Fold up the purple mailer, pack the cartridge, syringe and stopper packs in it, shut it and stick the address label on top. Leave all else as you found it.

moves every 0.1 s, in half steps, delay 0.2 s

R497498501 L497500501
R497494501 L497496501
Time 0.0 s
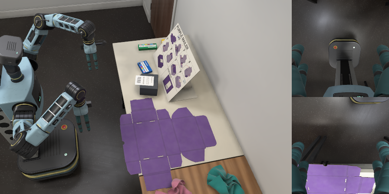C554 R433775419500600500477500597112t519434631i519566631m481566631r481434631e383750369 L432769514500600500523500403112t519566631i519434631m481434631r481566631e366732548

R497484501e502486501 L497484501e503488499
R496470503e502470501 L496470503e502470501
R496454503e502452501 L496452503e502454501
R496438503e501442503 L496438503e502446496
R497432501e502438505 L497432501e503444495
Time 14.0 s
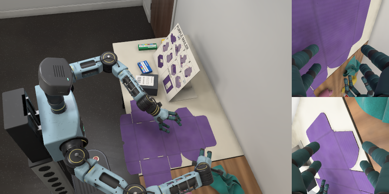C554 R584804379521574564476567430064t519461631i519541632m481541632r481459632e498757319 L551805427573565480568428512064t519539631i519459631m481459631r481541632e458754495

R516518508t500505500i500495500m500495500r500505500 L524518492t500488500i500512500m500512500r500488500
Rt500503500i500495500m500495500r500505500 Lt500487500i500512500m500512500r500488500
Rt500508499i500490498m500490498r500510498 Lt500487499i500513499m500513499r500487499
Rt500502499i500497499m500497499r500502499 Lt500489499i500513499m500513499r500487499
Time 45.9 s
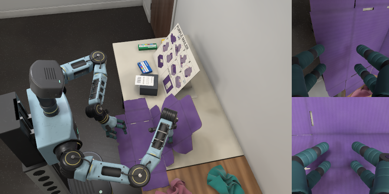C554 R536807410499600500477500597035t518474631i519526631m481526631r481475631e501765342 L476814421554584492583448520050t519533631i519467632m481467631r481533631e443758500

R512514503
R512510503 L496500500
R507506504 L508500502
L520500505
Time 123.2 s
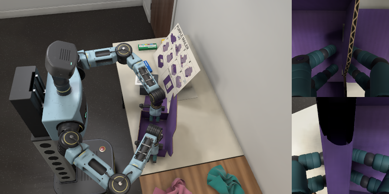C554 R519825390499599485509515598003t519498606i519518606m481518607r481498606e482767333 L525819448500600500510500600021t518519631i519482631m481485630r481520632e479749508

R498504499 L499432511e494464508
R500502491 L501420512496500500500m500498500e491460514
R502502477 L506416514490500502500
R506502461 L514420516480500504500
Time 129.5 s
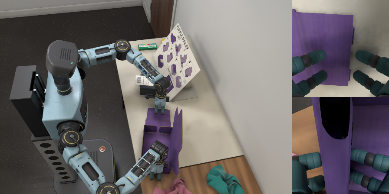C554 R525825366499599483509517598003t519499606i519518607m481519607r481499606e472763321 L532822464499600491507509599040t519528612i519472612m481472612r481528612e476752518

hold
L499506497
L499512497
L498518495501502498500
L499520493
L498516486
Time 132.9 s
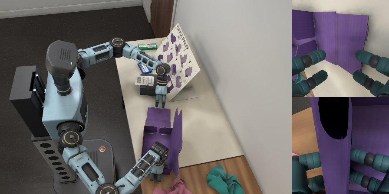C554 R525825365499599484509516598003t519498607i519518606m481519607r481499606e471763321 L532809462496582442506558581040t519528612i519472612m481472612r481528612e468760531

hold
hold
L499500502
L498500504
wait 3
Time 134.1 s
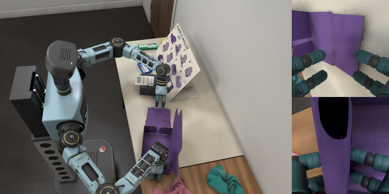C554 R525825366499599484509516598003t519498607i519518606m481519607r481499606e471763321 L532811463496583445506556583040t519528612i519472612m481472612r481528612e468760531

L497536465493500501500
L495518451488498501500
L495504442487498500500
L491496427482500500500
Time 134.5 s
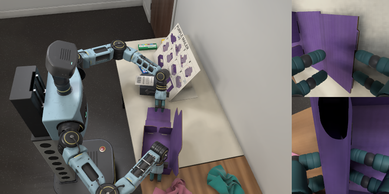C554 R525825366499599484509516598003t519498607i519518606m481519607r481499606e471763321 L532820460495583445506555583040t519528612i519472612m481472612r481528612e469763529

L494486435480500499500
L493476450479500501500
L495464464479500501500e502504496
L496454471479500501500e500500500
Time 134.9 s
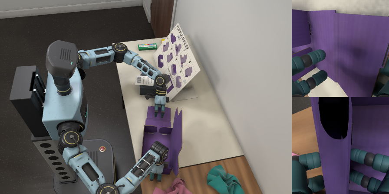C554 R525825366499599484509517598003t519498607i519518606m481519607r481499606e472763321 L531820450495578438506562578040t519528612i519472612m481472612r481528612e470766526

L497448470479500501500e500498500
L497442470481500502500e500494500
L497438465481500502500e504492495
L496436454484500501500
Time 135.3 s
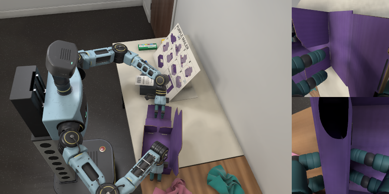C554 R525825366499599484509517598003t519498607i519518606m481518607r481499606e472763321 L530812444495570429505572570040t519528612i519472612m481472612r481528613e470766526

L494436444487500500500
L494440435488500501500
L492444429491500500500
L493452428493500501500
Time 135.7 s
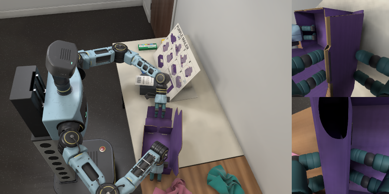C554 R525825366499599483509517598003t519498607i519518606m481518607r481499606e472763321 L530803438494564423505577564040t519528612i519472612m481472612r481528613e471765525

L493458432r500499499
L496468458
L498472495e504484497
L504468546r500501500e489482528
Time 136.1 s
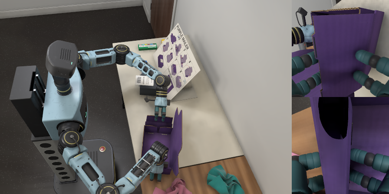C554 R525825366499599483509517598003t519498607i519518606m481519607r481499606e472763321 L529794426494561421504579561040t519528612i519472612m481472612r481528612e474763519

L505466589r500501501e479484548
L507476617e469496558
L509492627e465500559
L508510611
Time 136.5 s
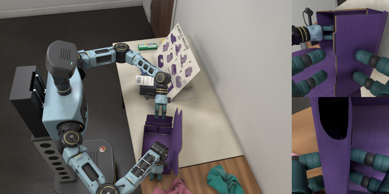C554 R525825366499599483509517598003t519498607i519518606m481519607r481499606e472763321 L529789430494561421504579561040t519528612i519472612m481472612r481528612e474760522

L504518587
L503516553
hold
hold
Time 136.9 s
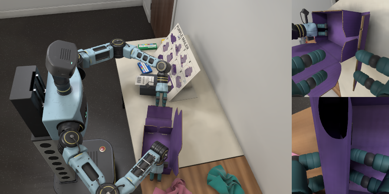C554 R525825366499599483509517598003t519498607i519518606m481518607r481499606e472763321 L531789448494560421504580560040t519528612i519472612m481472612r481528613e468761531

hold
hold
L500514513
L501530530
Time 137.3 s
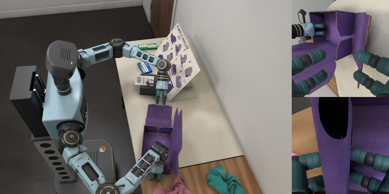C554 R525825366499599483509517598003t519498607i519518606m481518607r481499606e472763321 L531790451494560421504580560040t519528612i519472612m481472612r481528613e467761532

L501554547503500499500
L504570555
L503584548503498499500
L502590532e490530502
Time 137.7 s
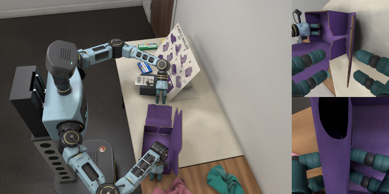C554 R525825366499599483509517598003t519498607i519518606m481518607r481499606e472763321 L531797457494561421505579561040t519528612i519472612m481472612r481528613e465764533

L498586508e499528493
L497572488
L496544467
L496518449
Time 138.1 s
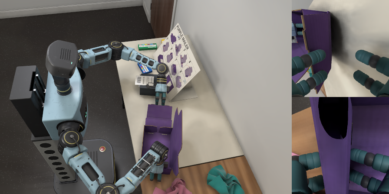C554 R525825366499599483509517598003t519498607i519518606m481518607r481499606e472763321 L532810461494561421504579561040t519528612i519472612m481472612r481528613e464768533

L495492433
L493478423498500499500
L493472419
L492472416e524490469
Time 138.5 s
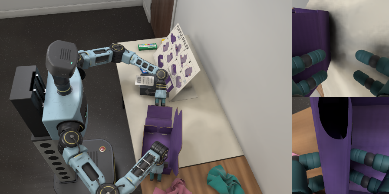C554 R525825366499599483509517598003t519498607i519518606m481518607r481499606e472763321 L531812451494561421504579561040t519528612i519472612m481472612r481528613e467771529

L491476413498500499500e526488466
L492482412e526490461
L492488412503500499500e525490457
L492494412507500499500e529488450
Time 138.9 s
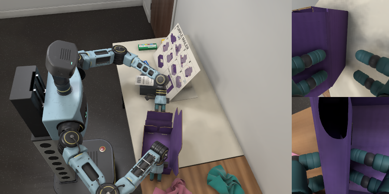C554 R525825366499599483509517598003t519498607i519518606m481518607r481499606e472763321 L530809439494561421504579561040t519528612i519472612m481472612r481528613e469770526

L493500423516500499500
L494506439525500499500i500499501
L493516454537500498500
L496522471545500495500i500497502m500497502
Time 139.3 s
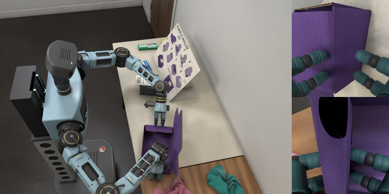C554 R525825366499599483509517598003t519498607i519518606m481518607r481499606e472764321 L529807426494564424505577564038t519528612i519474611m481474611r481528613e474767518

L498526486551498496500
L499528493554498495500
L499530493558498495500e519446425
L498532495558500495500
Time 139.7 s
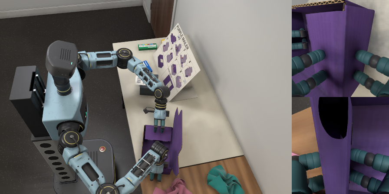C554 R525825366499599483509517598003t519498607i519518606m481518607r481499606e472764321 L529811421496581441506559581040t519528612i519472612m481472612r481528613e478761510

L500534496558500495500
L499536497558500495500
L499536497555500496500
L499534497551500496500r500499499
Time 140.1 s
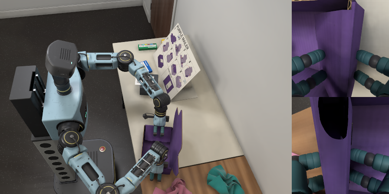C554 R525825366499599483509517598003t519498607i519518606m481518607r481499606e472763321 L529816421498595469507531595040t519528612i519472613m481471613r481528613e481753498

L498530499540500495500
L498524499530500497500
L498516499519500498500
hold
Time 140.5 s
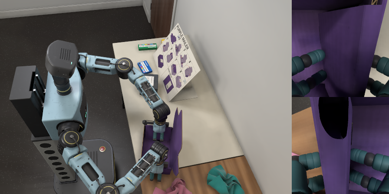C554 R525825366499599483509517598003t519498607i519518606m481518607r481499606e472763321 L529821422500600496507504600041t519528612i519472613m481471613r481528612e481752482

hold
hold
L498506499500500500500
hold
